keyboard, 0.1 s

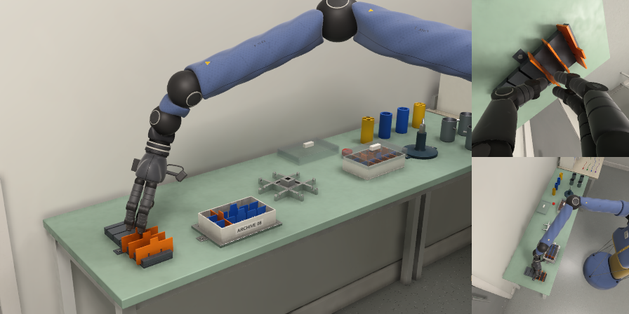R -245 724 1370, -27 91 -31, -6 -34 -94, 9, tips 0 -16 176, 15 15 178, -15 15 178. Base. Camera 794, 0 37 93, 100 1 0

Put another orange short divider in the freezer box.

> x8
